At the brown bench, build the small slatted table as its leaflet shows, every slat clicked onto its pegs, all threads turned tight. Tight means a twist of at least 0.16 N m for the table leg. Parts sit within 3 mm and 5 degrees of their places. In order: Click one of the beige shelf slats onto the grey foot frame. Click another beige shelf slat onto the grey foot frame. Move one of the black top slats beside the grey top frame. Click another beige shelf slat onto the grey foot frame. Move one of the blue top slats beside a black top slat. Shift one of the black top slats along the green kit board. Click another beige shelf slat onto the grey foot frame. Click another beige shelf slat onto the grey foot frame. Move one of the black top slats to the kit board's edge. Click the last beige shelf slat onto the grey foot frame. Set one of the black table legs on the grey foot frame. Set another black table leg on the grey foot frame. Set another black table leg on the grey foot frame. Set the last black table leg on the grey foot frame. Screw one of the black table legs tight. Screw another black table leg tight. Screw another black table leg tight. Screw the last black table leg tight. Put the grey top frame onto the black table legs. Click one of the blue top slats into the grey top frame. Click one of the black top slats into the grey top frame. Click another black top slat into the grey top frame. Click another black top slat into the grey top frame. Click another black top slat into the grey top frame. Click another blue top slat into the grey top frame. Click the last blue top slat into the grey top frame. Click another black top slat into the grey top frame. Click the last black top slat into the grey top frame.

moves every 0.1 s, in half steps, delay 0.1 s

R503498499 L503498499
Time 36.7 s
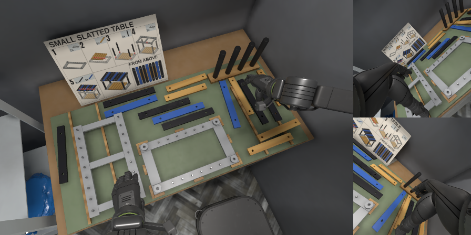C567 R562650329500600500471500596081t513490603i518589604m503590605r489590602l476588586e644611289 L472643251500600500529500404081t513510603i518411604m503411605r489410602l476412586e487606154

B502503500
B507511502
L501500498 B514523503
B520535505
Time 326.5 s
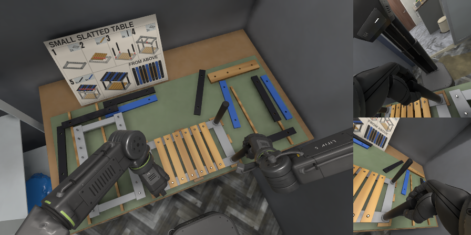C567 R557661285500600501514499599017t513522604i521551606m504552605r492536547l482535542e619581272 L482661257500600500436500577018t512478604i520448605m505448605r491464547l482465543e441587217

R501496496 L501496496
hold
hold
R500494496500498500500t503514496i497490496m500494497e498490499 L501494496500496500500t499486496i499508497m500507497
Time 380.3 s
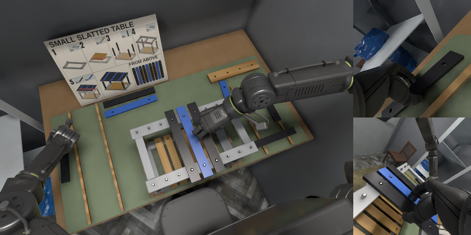C567 R522648295492600497407491465035t512515605i520563605m505563605r492534548l482534544e619589307 L384703293500600500598500522027t513485605i520445606m505445606r492466555l482467550e416614237

R521496506510502478500r500500502 L501500498500504500500t501477493i499509497m500508496l500500498
R525502507510504478500r500500502l500499503 Lt502476493i499510497m499509496r500500497l501500498
R521506506507502481500l500499502 L501498498499504502500i499511497m499510496l501500498
R514510503r500500502 Lr500500498l501500498
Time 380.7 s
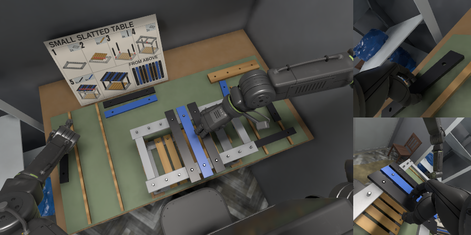C567 R525646296505600502406505466036t512515605i520563605m505564605r492534552l482533548e616584307 L384703292500600500598500520025t513482604i520445605m506445605r492466553l482467548e416614236

R508514501r500500502 Lr500500498l500500498
R504520499 Lr500500498l500500498
R503520499r500500501
R503522499 Lr500500498l500499498
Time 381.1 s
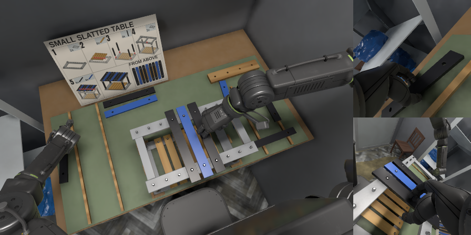C567 R527648296510599503406510466036t512515605i520563605m505564605r492534555l482532550e615584308 L384703292499600500598501519025t513482604i520445605m505445605r492467550l483467546e416614236

R504522499 L503500499
Ri501503501
R506520500m501503501 Lr499499499l500499499
Ri501505502
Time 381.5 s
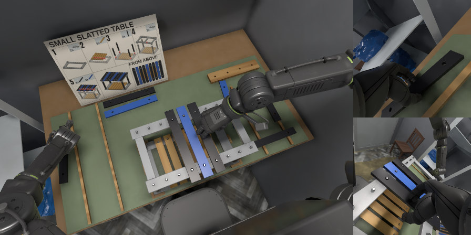C567 R526649296508600503406509466034t512515605i520561604m505561604r492534555l482532550e615585308 L384703292499600500598501519025t513482604i520445605m505445605r492467549l482466544e416614236

Rm501504502
Ri501506502m501505502
R506518500t500498500i501509502m501507502 L502496501r500499499
R506508500i501510502m500508502 L504478501
R508494501501500496500i501511502m500509502 L506456500500504500500
R518482502501506496500m500509502 L520434499502518501500
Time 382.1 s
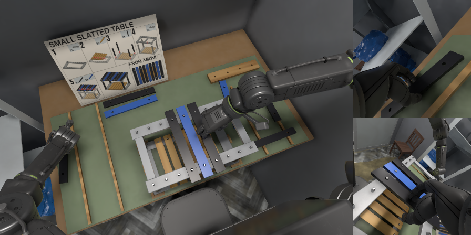C567 R527649296508600503406509466037t512513605i520562605m505563605r492534555l482532550e616585308 L384702292499600500598501519025t513482604i520445605m505445605r491465547l482465543e416614236

R530470507501512498500i500510500m500507501 L538420495502536501500
R550472514502522501500i500501499m500501500 L561410490501556498500
R573480520502532501500i499495499m500496499 L577402488500570500500
R592492529501540503500m500495499 L587398489500580500500e472446419
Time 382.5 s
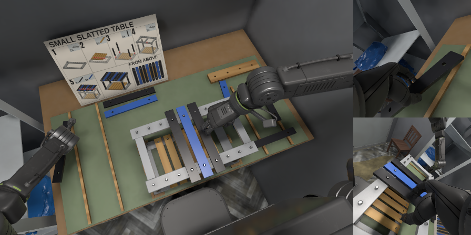C567 R532645298509600502404509474045t512513605i520571606m505570606r492534555l482532550e621584305 L390690292499600501600501498025t513482604i520445605m505445605r491465547l482465543e410606228

R601498533499544502500i500496500 L593398491500584500500e478446422
R602500535499546502500e597526410 L592398493500586500500
R602500535499546502500i500499500 L592400493500586500500
R600500536499546502500 L590400492501586498500
